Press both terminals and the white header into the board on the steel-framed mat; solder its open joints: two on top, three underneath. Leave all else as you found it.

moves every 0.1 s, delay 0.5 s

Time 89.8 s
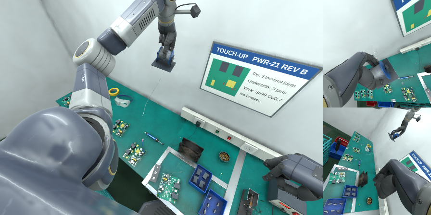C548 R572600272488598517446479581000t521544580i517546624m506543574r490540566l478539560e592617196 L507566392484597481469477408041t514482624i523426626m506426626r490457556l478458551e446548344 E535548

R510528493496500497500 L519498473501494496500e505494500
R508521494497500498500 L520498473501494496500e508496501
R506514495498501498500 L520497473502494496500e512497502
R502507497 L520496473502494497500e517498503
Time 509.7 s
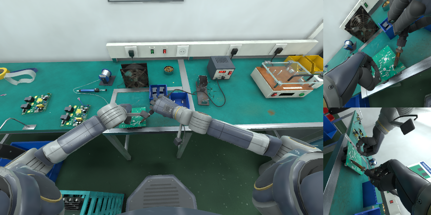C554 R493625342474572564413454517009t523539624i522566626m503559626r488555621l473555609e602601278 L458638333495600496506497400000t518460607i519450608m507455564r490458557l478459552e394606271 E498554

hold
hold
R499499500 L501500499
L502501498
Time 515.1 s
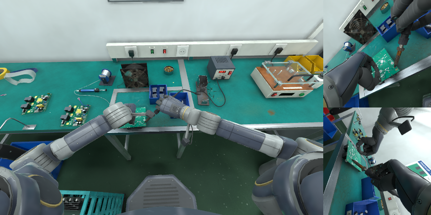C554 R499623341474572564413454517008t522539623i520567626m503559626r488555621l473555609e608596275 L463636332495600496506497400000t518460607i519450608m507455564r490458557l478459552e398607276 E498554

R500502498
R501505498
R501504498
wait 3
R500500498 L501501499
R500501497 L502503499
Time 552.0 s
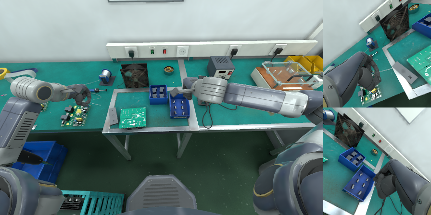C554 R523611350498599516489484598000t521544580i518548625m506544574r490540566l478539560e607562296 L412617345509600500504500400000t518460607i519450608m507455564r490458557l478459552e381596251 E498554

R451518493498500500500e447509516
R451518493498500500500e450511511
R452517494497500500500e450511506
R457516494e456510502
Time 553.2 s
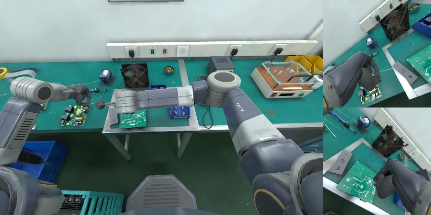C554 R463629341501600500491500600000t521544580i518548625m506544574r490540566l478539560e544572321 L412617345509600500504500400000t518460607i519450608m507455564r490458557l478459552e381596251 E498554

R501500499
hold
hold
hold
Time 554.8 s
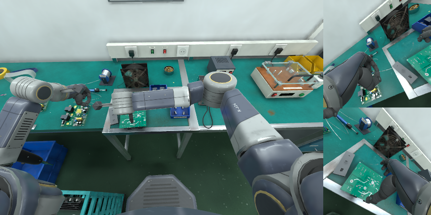C554 R462629341500600500491500600096t514473615i518626611m504618613r486612613l470603602e543572321 L412617345509600500504500400000t518460607i519450608m507455564r490458557l478459552e381596251 E498554

R498522498t500503502i500501499m501500500r500498501
R498525498t500503502i501500500m500499500
R498522498t500500501i500500501e496509497
R499517498t500501501i500498502m500498501e497505498
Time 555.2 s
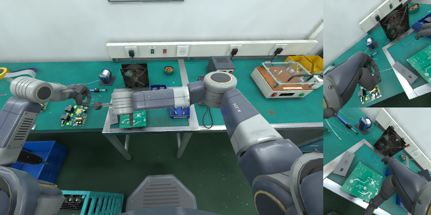C554 R462630341500600500491500600096t515464607i521629607m504629609r488628606l470622588e543572321 L412617345509600500504500400000t518460607i519450608m507455564r490458557l478459552e381596251 E498554

R500513498t500505503i500495503m500497502
R501511499t500499500i500499501m500501500
R501506499t500502502i500498502m500501500
R501502499t500497498i500501500
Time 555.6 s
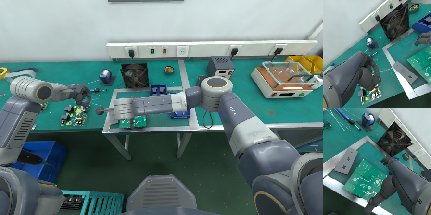C554 R461640340501600500491500600096t515470612i521626610m504625612r488625610l470621588e541577319 L412617345509600500504500400000t518460607i519450608m507455564r490458557l478459552e381596251 E498554

hold
Rt499500500i500497502m500498502r500498502l501497503
Rt500504502i500494504m500495504r500496504l501495505
Rm500495504r500496504
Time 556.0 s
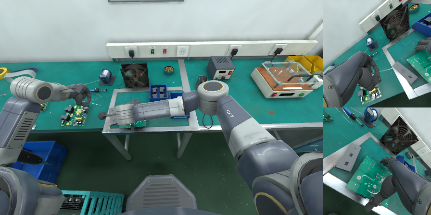C554 R460646340500600500490500600096t515471613i521624612m504624613r488625610l470621588e540580319 L412617345509600500504500400000t518460607i519450608m507455564r490458557l478459552e381596251 E498554

Rt500503502i500495504m500495504r500495504l501496504
Rt500501501i500496503m500495504r500494504l500496504
Ri500497502m500494503r500493504l500495504
Rt500501501i500500499m500494503r500494504l500495504
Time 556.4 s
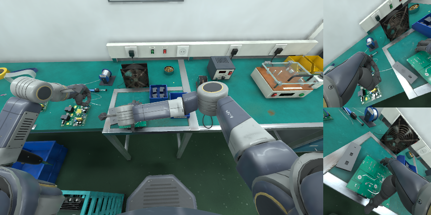C554 R460646340500600500490500600096t515471613i521620615m504623615r488623611l471618591e540580319 L412617345509600500504500400000t518460607i519450608m507455564r490458557l478459552e381596251 E498554

Rt500504502m500494503r500494503l500496503
Rt500505503i500502499m500496503r500494503l500495503
Rm500496503r500499500l500495503
Ri500499500m500499500r500499500l500499500
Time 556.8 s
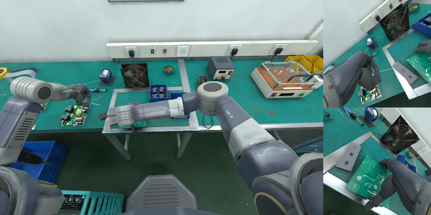C554 R460646340500600500491500600096t515475615i521616618m504616620r488616617l472612596e540580319 L412617345509600500504500400000t518460607i519450608m507455564r490458557l478459552e381596251 E498554

Rt499508503i500496501m500499499r500498501
Rt499512504i500494502m500497499r500497501l500502499
Rm500495501r500496501
Rt499511503i500494503m500492502r500494502l500499501
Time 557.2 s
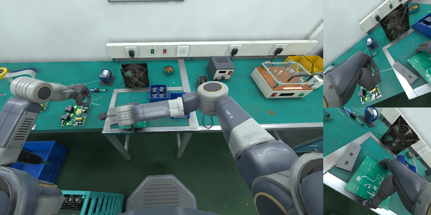C554 R460646340500600500490500600096t516477617i521618617m504611623r488612619l472606601e540580319 L412617345509600500504500400000t518460607i519450608m507455564r490458557l478459552e381596251 E498554

Rr501495502
Rt498510503
Rm501493502r501495502
hold
hold
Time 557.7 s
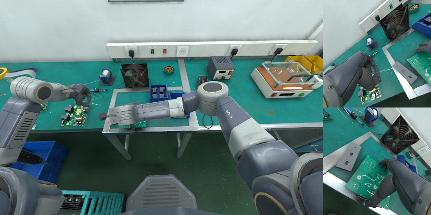C554 R460646340500600500491500600096t516480619i521615618m504612622r487613618l472608600e540580319 L412617345509600500504500400000t518460607i519450608m507455564r490458557l478459552e381596251 E498554

hold
R501498499t497510503r501494502
R501495499
R500494500
R500493500
R501495499
hold
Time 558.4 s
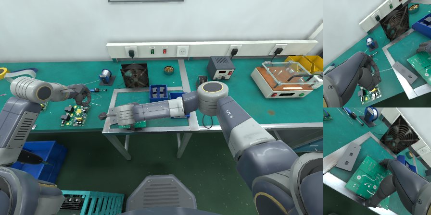C554 R460646340500600500491501600096t516480619i521615618m504612623r488613619l472606601e540580319 L412617345509600500504500400000t518460607i519450608m507455564r490458557l478459552e381596251 E498554

R501498499
hold
R501498499500499501500
hold
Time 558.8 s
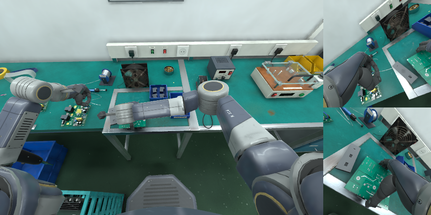C554 R460644340500600500491500600096t515480619i521614619m504611623r488612619l472606601e541579319 L412617345509600500504500400000t518460607i519450608m507455564r490458557l478459552e381596251 E498554

R501499499500500500500
Rt497509502i500496502r500493502
hold
R504496500
R509492500
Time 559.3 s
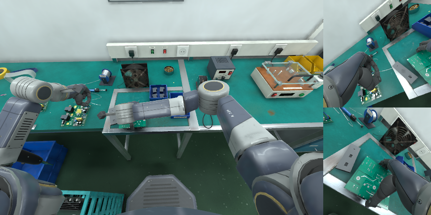C554 R460643340500600500490500599096t515480619i521614619m504611623r488612619l472606601e541579319 L412617345509600500504500400000t518460607i519450608m507455564r490458557l478459552e381596251 E498554

R516492500
R522495500500501500500e520495503
R525498501
R525499501500501500500
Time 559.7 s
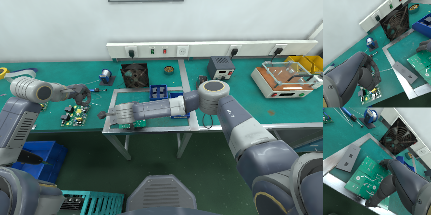C554 R460643340500600500490500599096t515480619i521614619m504612623r488612619l472606601e542579319 L412617345509600500504500400000t518460607i519450608m507455564r490458557l478459552e381596251 E498554

R525500500
R526499500500501500500
R526499501e523498498
R525499501500501500500e522496498
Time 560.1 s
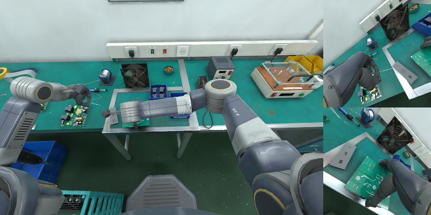C554 R468641340500600500491500600096t515480619i521614619m504612623r488612619l472606601e550577320 L412617345509600500504500400000t518460607i519450608m507455564r490458557l478459552e381596251 E498554

R525499501e522496497
R524499501500501500500
R521500500
R517501500t497508502m500493501r501492503
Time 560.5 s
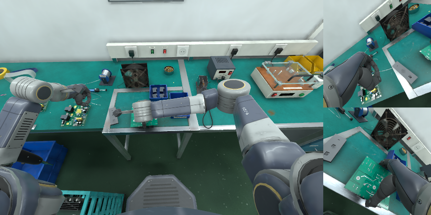C554 R479641341500600500492500600096t515480619i521614619m504612623r488612619l472606601e560578319 L412617345509600500504500400000t518460607i519450608m507455564r490458557l478459552e381596251 E498554

R511504500
R506507500
R502508499
R501508499t497507502m500494501
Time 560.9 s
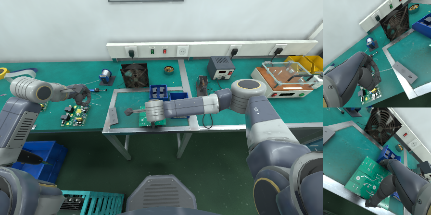C554 R489641342500600500493500600096t515480619i521614619m504612623r488612619l472606601e570577317 L412617345509600500504500400000t518460607i519450608m507455564r490458557l478459552e381596251 E498554

R501506499t499503501i500498501m500498501r500497501
Rt500500499i500501500m500501500r500501500
Rt500499499i500502499m500502499r500502499l500502499
Rt498497499i500503498m500503498r500503498l500504498
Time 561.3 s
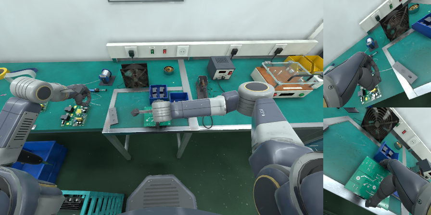C554 R493644342500600500493500600096t515480619i521614619m504611623r488612619l472606601e572578316 L412617345509600500504500400000t518460607i519450608m507455564r490458557l478459552e381596251 E498554

Rt504496498i500504497m500503497r500504497l500505497
Rt500494496i500505496m500508494r500508494l500508493
Rt499496497i500502498m500506495r500506495
Rt497499498l500506495
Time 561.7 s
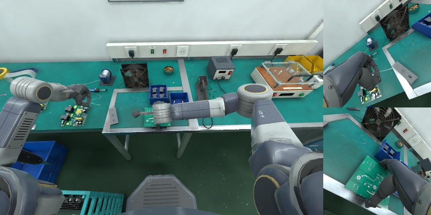C554 R493646342500600500493500600096t516479618i521616618m504613623r488614619l472606601e572579316 L412617345509600500504500400000t518460607i519450608m507455564r490458557l478459552e381596251 E498554

hold
hold
hold
Rt501500500
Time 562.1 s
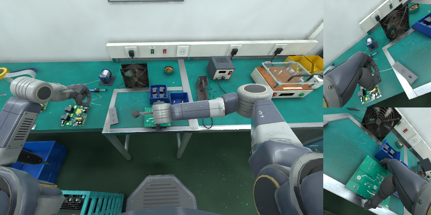C554 R493646342500600500494500600096t518474616i521620615m504617619r487618615l471612597e572579316 L412617345509600500504500400000t518460607i519450608m507455564r490458557l478459552e381596251 E498554

hold
R500499499
R500492499e499492503
R501483499
R501476500
R501473500
R501472499
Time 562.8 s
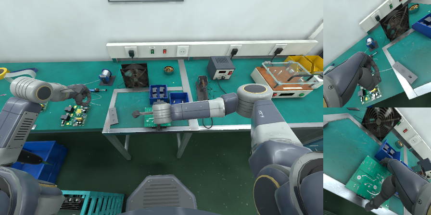C554 R493646342500600500493500600096t515474614i521620615m503621616r487622612l471618592e572579316 L412617345509600500504500400000t518460607i519450608m507455564r490458557l478459552e381596251 E498554

R501472499e501485503
R501477499e499485503
R501483499
R500490499
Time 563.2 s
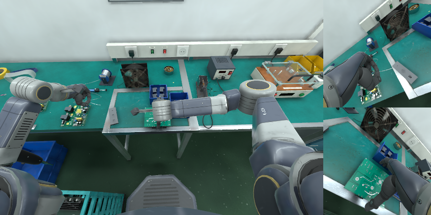C554 R493638342500600500494500600096t515474614i521620615m503621616r487622612l471618592e573574317 L412617345509600500504500400000t518460607i519450608m507455564r490458557l478459552e381596251 E498554

hold
R501499499
hold
hold
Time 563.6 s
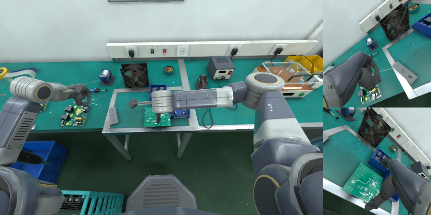C554 R493627342500600500494500600096t515474614i521620615m503621616r487622612l471618592e573569318 L412617345509600500504500400000t518460607i519450608m507455564r490458557l478459552e381596251 E498554

R501499502500497500500t500502501i500499501m501497502r500497502l500497503
R501498506500493500500t500504503i500496503m501495504r500495504l500495504
R501498509500488500500t500504503m500495503
R502497511500484500500i499500500m500499500r500497502
R502497512500483501500t500504501i500499500m500499499
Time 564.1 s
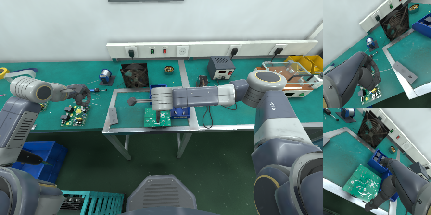C554 R493626342500600500493500600096t515474614i521620615m503621616r487622612l471618592e573568318 L412617345509600500504500400000t518460607i519450608m507455564r490458557l478459552e381596251 E498554

R501497513500483501500t500501500i500498501m500500501e513493495
R501497513500482500500i500498501m500499501e511491496
R501496513501482500500t500504501i500496502m500497501e512495495
R501496512501482501500t500499500i500500501m500499500e511496495
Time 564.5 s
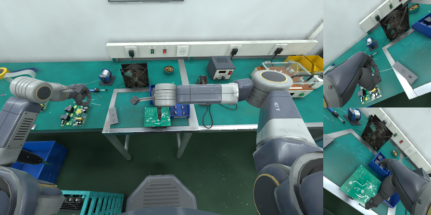C554 R493625346501600499477501597096t515478617i521617617m504616619r488617616l471613596e578567316 L412617345509600500504500400000t518460607i519450608m507455564r490458557l478459552e381596251 E498554

R502497512500482501500t500502502i500501500m500499501
R502497513500482500500t500497499i500501500m500501500l501500500
R501497513500483500500m500501500
R501497513500483500500t500498499
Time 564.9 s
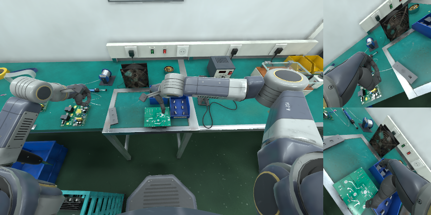C554 R493624352500600500452500587096t515480618i521615618m504615620r488616616l471613596e583565314 L412617345509600500504500400000t518460607i519450608m507455564r490458557l478459552e381596251 E498554

R501498514501482500500
R501501516501482500500
R501502517500482500500e490509504
R501503517500482500500e487511505
